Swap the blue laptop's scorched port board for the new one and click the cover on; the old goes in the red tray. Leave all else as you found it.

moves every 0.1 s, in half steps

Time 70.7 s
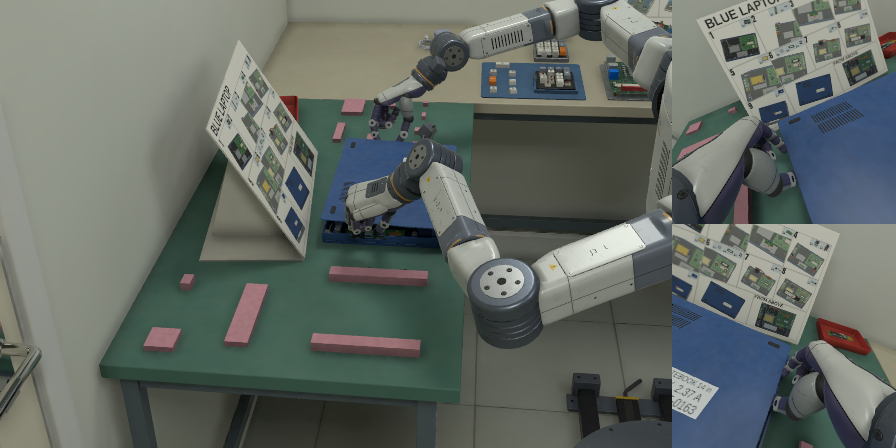C532 R522721691486594468402491516017t514525625i515569625m506543573r490540565l479539559e633663714 L508721604497594534598509485017t515475624i515431626m506457574r490460566l479461559e553692502

R501510508t501501500i500499500 L504514520
hold
L503500507
hold
Li501499500
R500500494
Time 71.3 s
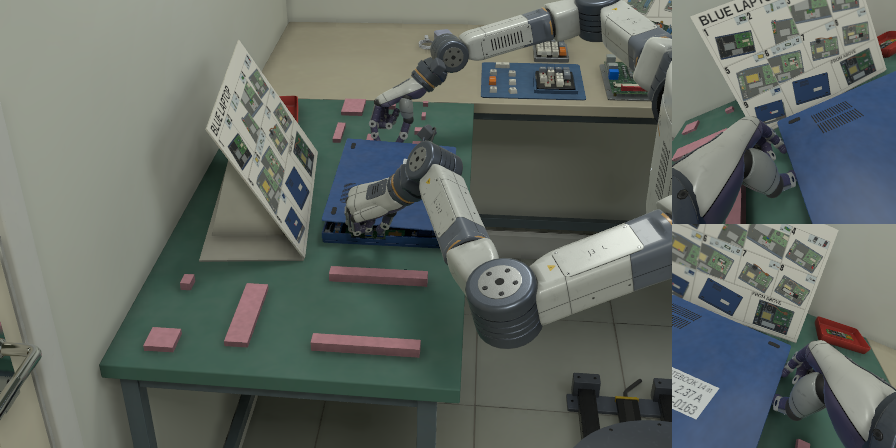C532 R522723692486594468402491516016t513525625i514569625m506543573r490540565l479539559e633664714 L508722605497594535598509485017t515476624i515432625m506457574r490460566l479461559e553693504

R500504496 L502504506
R498510496 L503510507
R498514496 L502514506i500500501
R498516496 L502516504
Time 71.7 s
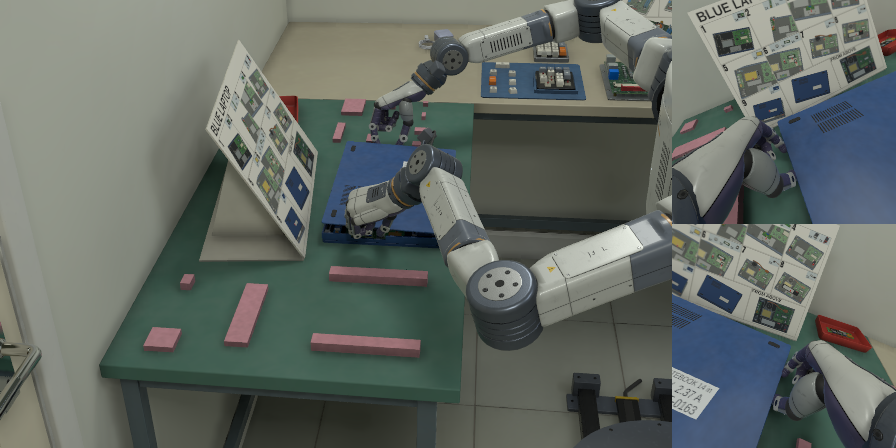C532 R522725693486594468402491516016t513525625i514569625m506543573r490540565l479539559e633665714 L508724606497594535598509485017t515475624i515431625m506457574r490460566l479461559e553694504

R500516496 L503516501
R500514496 L503514501
R500508500 L502508499
R500502504 L500504496
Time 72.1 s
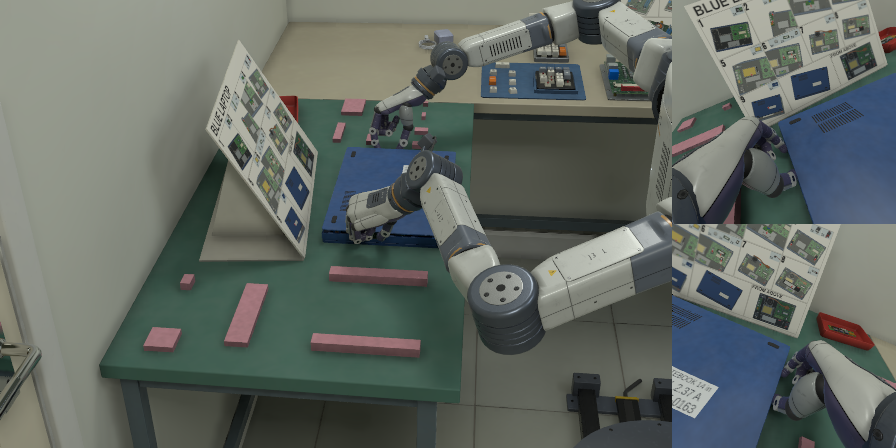C532 R522727693486594468402491515016t514525625i515569625m506543573r490540565l479539559e632665714 L509727605497594535598509485016t517475624i515431626m506457574r490460566l479461559e553695504

R502500510 L500502489t503499501
R504500516 L498502484
R505500522t501499500i500501500m500500501r500500501l500500501 L497500477t500500501
R504498524i500501500 L496498476t498500500e502490478
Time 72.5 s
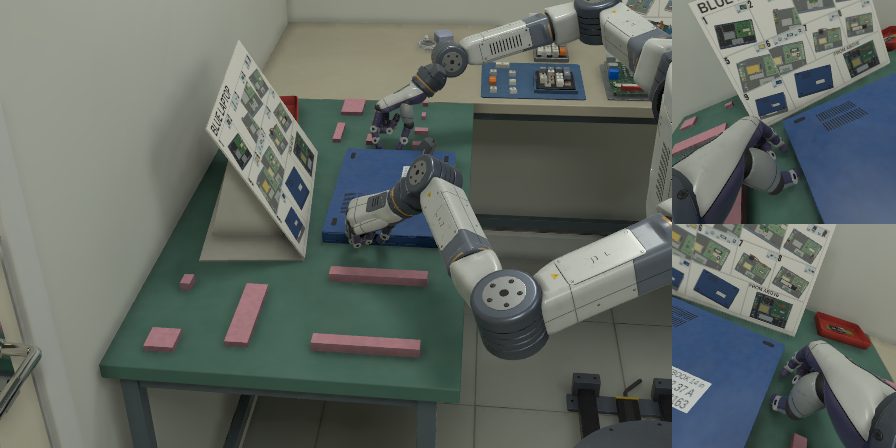C532 R522727695486594468402491515016t514525625i515568625m506543573r490540565l479539559e633666714 L508727603497594535598509485016t519474625i515431626m506457574r490460566l479461559e554695501

R503498518 L497498482t497501499e501490482
R501498508 Lt497501499
hold
L500500500
hold
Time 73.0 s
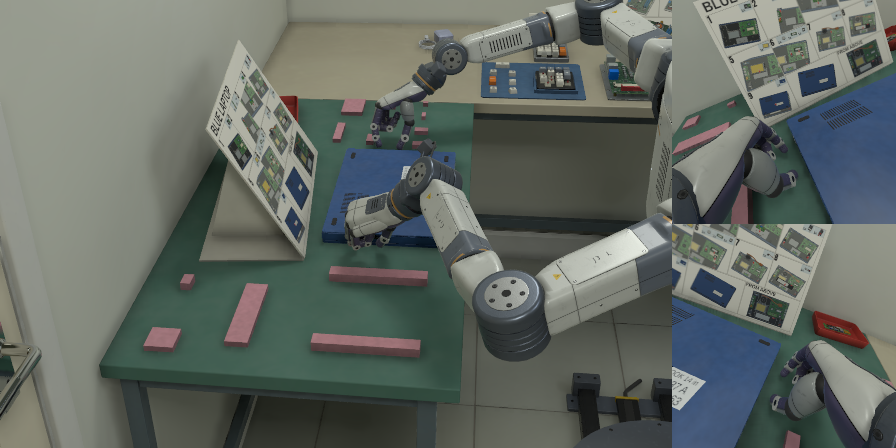C532 R523727698486594468402491515017t515524625i515569625m506543574r490540566l479539560e634666714 L508727600497594535598509485017t516475624i515431626m506457574r490460566l479461559e554694499

R501490497498500496500 L503490503500500494500
R505472491497500488500 L508472508499500487500
R510464477497500486500 L517464521498500486500
R516472459 L526472537
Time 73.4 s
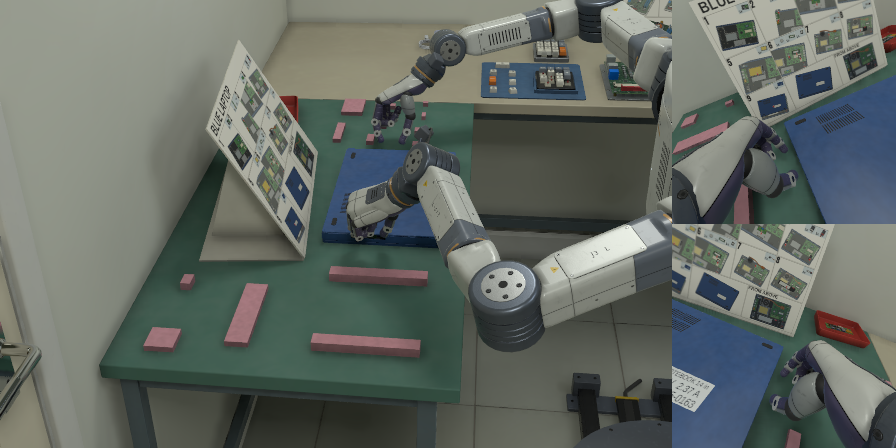C532 R524722695492594466401497515017t515524625i515569625m506543574r490540566l479539560e633665714 L510722603503594535599502485017t515475624i515431626m506457574r490460566l479461559e553692501

R517488447 L532488547
R518502443e509490501 L534500551
R514512455 L527512539
R507518475 L515520520
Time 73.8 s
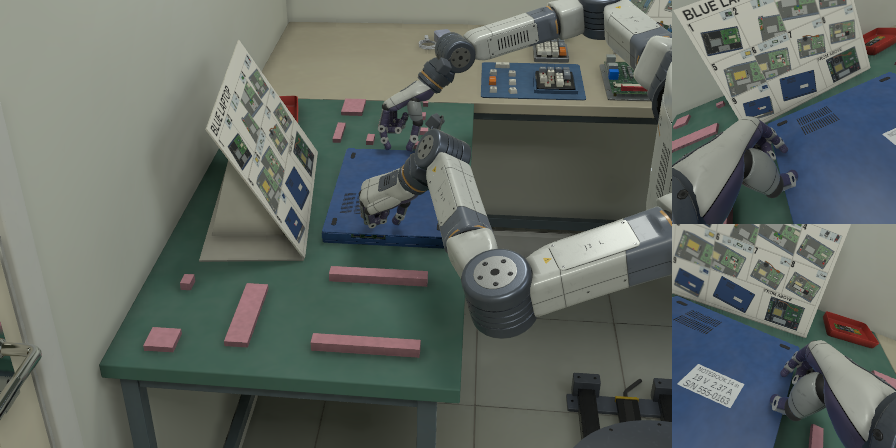C532 R527722685492594466401497515017t515524625i515569625m506543574r490540566l479539560e635663714 L516722611504594534599502485017t515476624i515431626m506457574r490460566l479461559e552692509

R503524492 L504526505
R499526498 L500526500
R502526499t500501500 L500524500
R497526499 L498524501
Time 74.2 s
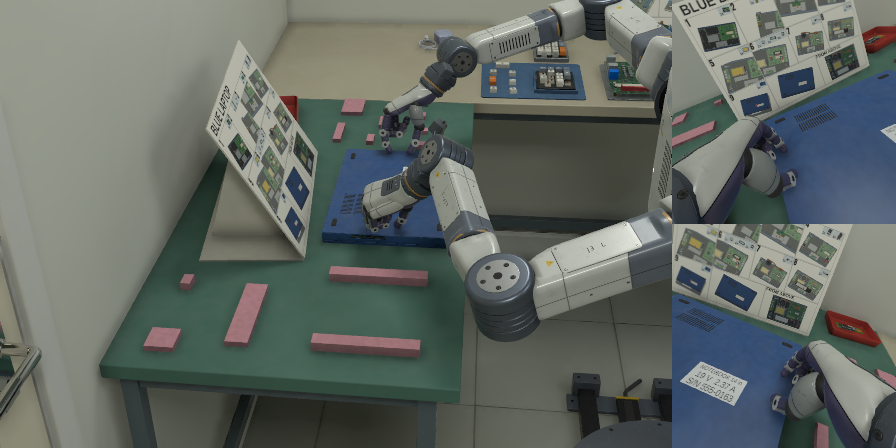C532 R528724685492594466401497515016t515526624i515569625m506543574r490540566l479539560e634663714 L517724611503594535599502485016t516474624i515430626m506457574r490460566l479461559e552694509

R498524501501500497500 Lt499501501
Lt498502501i499501499
Rt499499500
hold
Rt499498501
R496520502 L494518502t497503501
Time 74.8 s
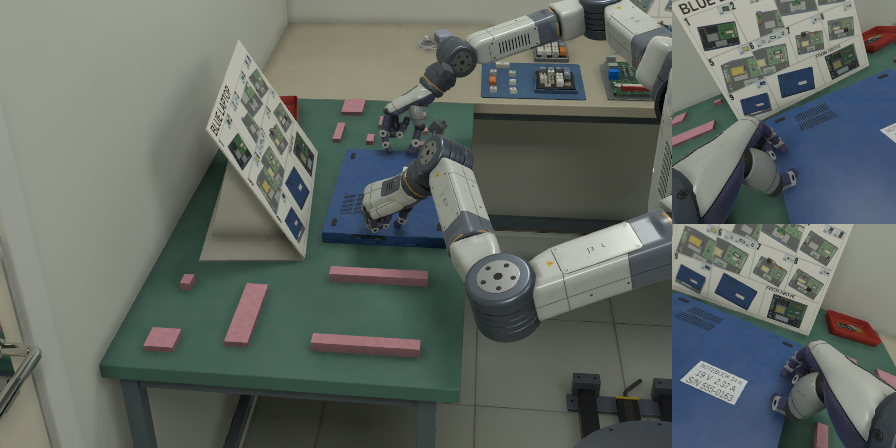C532 R528724685493594467401498515015t515526624i515569625m506543574r490540566l479539560e634663714 L517724611504594535599502485015t516474624i515432625m506457574r490460566l479461559e552694509

R497504503 L496502502t497504501e497490499
R500484506t499490501i500507500 L497482497t496511501i500493500
R507458517496500502500t499475500i500518500 L499456483503500501500t496526500i500481500
R516430528494500502500t500466498i500529500 L506430467504500500500t499533498i500471500
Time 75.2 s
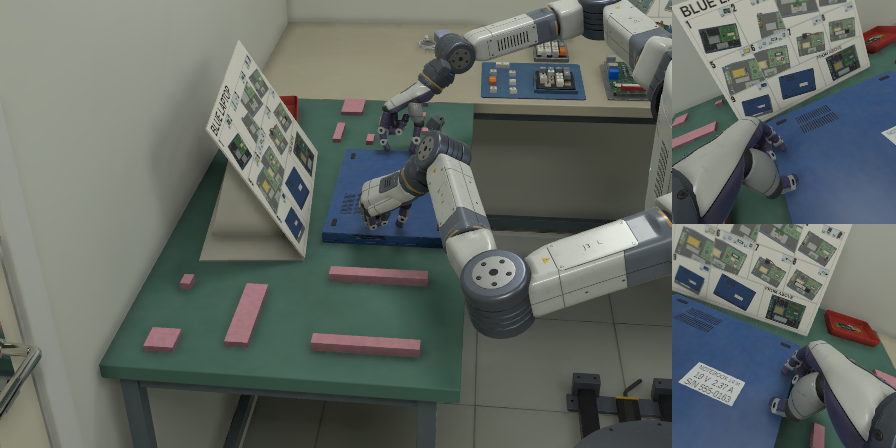C532 R528721686493594466401498515029t515516625i515577625m506543574r490540566l479539560e636663714 L516721610504594535599501485029t513485625i515424625m506457574r490460566l479461559e552692508

R525418539494500502500t500471497i500527499 L511418452506500500500t502529497i501473499
R525420544494500500500t500483498i500519498 L512420450506500500500t503516498i501482498
R521430545494500500500t500494499 L509430453506500500500i501491498e504470453
R518440538494498500500 L507438460506500498500i500496499e504470462
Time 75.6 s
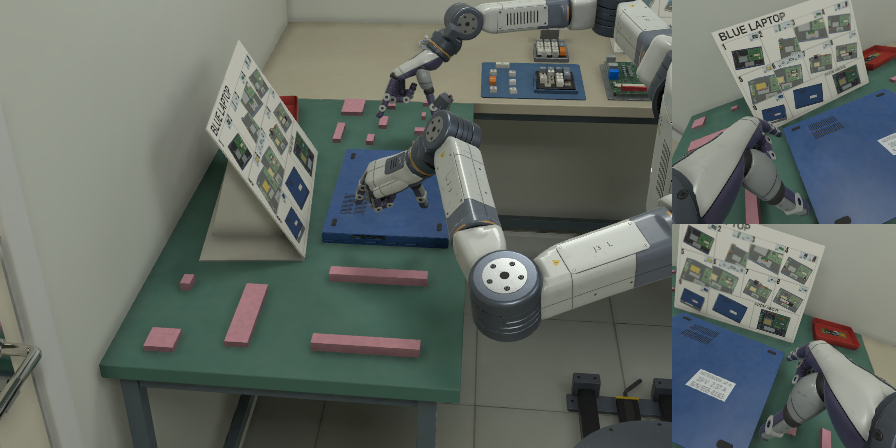C532 R532706694492592462401498515072t515487623i515604624m506543574r490540566l479539560e642663715 L518706601504592539599502485071t515513623i516396624m506457574r490460566l479461559e552686499

R516456528 L505454470504500498500e503476471
R511472515496500502500 L503472481
R504486509 L501488491
hold
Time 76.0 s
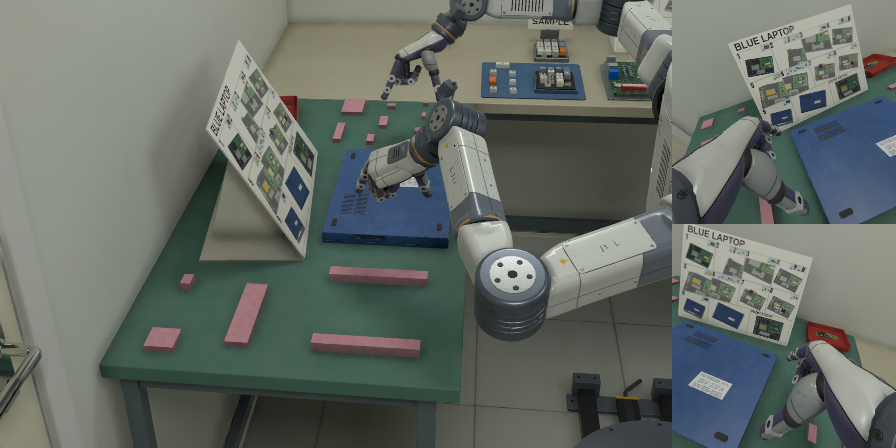C532 R535699698491591460401497515071t515488623i515604624m506543574r490540566l479539560e645663715 L519699597504591540599502485072t515512623i515394623m506457574r490460566l479461559e552683495

hold
L500500500
hold
hold
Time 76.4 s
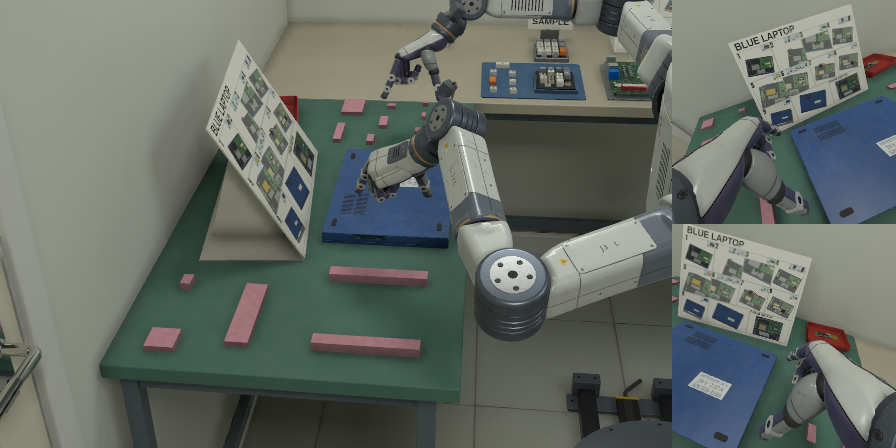C532 R535699698491591460401497515071t515488623i515604624m506543574r490540566l479539560e645663715 L519699597505591540599501485072t515512623i515394623m506457574r490460566l479461559e552683495

hold
hold
hold
hold
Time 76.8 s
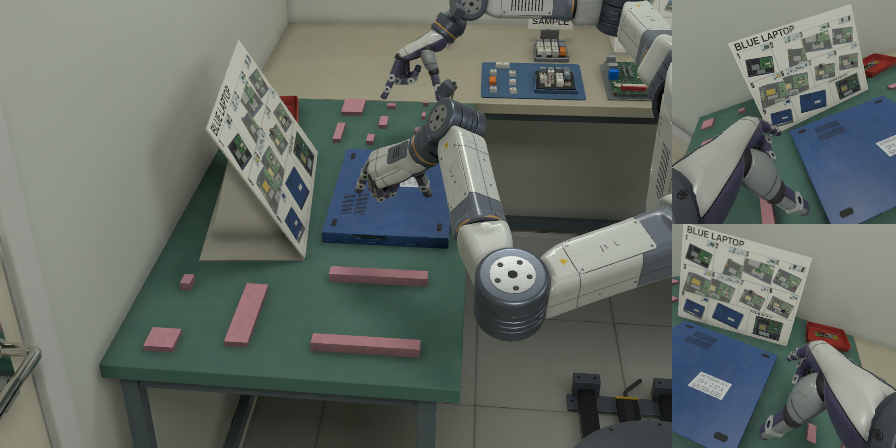C532 R534699698492591460401498515071t515488623i515604624m506543574r490540566l479539560e645663715 L519699597505591540599501485072t515512623i515394623m506457574r490460566l479461559e552683495

hold
hold
hold
hold
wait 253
done
